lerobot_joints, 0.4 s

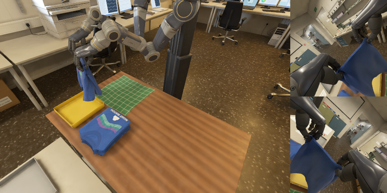R joints -42 33 43 102 -2 -79 -26, 564 -92 1132, 23 8 -97, 92 32 24, 2, tips 14 43 122, 22 59 125, 4 60 124, -12 56 122, -28 57 109. L joints -50 36 49 101 -8 -77 -26, 563 66 1132, 23 -8 -97, -92 31 -24, 2, tips 19 -41 123, 20 -59 126, 4 -57 125, -12 -52 122, -28 -54 109. Torso joints 762. Base. Camera 592 767 1514, -35 -65 -68, -88 47 1
{"right_j1.pos": -41.9, "right_j2.pos": 32.9, "right_j3.pos": 43.4, "right_j4.pos": 102.3, "right_j5.pos": -2.1, "right_j6.pos": -78.8, "right_j7.pos": -26.4, "right_grip.pos": 2, "right_thumb_x.pos": 14.0, "right_thumb_y.pos": 42.8, "right_thumb_z.pos": 121.6, "right_index_x.pos": 21.6, "right_index_y.pos": 59.1, "right_index_z.pos": 124.8, "right_middle_x.pos": 4.5, "right_middle_y.pos": 60.1, "right_middle_z.pos": 124.4, "right_ring_x.pos": -12.2, "right_ring_y.pos": 55.8, "right_ring_z.pos": 121.5, "right_little_x.pos": -28.0, "right_little_y.pos": 57.5, "right_little_z.pos": 109.4, "left_j1.pos": -50.2, "left_j2.pos": 36.1, "left_j3.pos": 49.4, "left_j4.pos": 101.4, "left_j5.pos": -8.0, "left_j6.pos": -76.7, "left_j7.pos": -26.0, "left_grip.pos": 2, "left_thumb_x.pos": 18.5, "left_thumb_y.pos": -41.2, "left_thumb_z.pos": 123.1, "left_index_x.pos": 20.3, "left_index_y.pos": -59.0, "left_index_z.pos": 125.6, "left_middle_x.pos": 3.9, "left_middle_y.pos": -56.6, "left_middle_z.pos": 125.2, "left_ring_x.pos": -12.4, "left_ring_y.pos": -51.6, "left_ring_z.pos": 121.7, "left_little_x.pos": -27.9, "left_little_y.pos": -53.5, "left_little_z.pos": 109.2, "t1.pos": 762.3, "forward.pos": 0.0, "left.pos": 0.0, "turn_left.pos": 0.0}

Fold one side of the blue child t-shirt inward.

{"right_j1.pos": -42.0, "right_j2.pos": 32.8, "right_j3.pos": 43.4, "right_j4.pos": 102.5, "right_j5.pos": -2.1, "right_j6.pos": -78.8, "right_j7.pos": -26.3, "right_grip.pos": 0, "right_thumb_x.pos": 16.7, "right_thumb_y.pos": 51.3, "right_thumb_z.pos": 118.4, "right_index_x.pos": 20.8, "right_index_y.pos": 51.0, "right_index_z.pos": 122.0, "right_middle_x.pos": 4.6, "right_middle_y.pos": 57.4, "right_middle_z.pos": 123.3, "right_ring_x.pos": -12.2, "right_ring_y.pos": 55.8, "right_ring_z.pos": 121.5, "right_little_x.pos": -27.9, "right_little_y.pos": 57.4, "right_little_z.pos": 109.4, "left_j1.pos": -50.2, "left_j2.pos": 36.0, "left_j3.pos": 49.5, "left_j4.pos": 101.6, "left_j5.pos": -7.9, "left_j6.pos": -76.7, "left_j7.pos": -26.0, "left_grip.pos": 0, "left_thumb_x.pos": 16.8, "left_thumb_y.pos": -53.2, "left_thumb_z.pos": 118.4, "left_index_x.pos": 20.0, "left_index_y.pos": -48.2, "left_index_z.pos": 121.7, "left_middle_x.pos": 4.4, "left_middle_y.pos": -52.8, "left_middle_z.pos": 123.8, "left_ring_x.pos": -12.4, "left_ring_y.pos": -51.5, "left_ring_z.pos": 121.8, "left_little_x.pos": -27.7, "left_little_y.pos": -54.2, "left_little_z.pos": 109.1, "t1.pos": 762.3, "forward.pos": 0.6, "left.pos": -7.0, "turn_left.pos": -14.9}
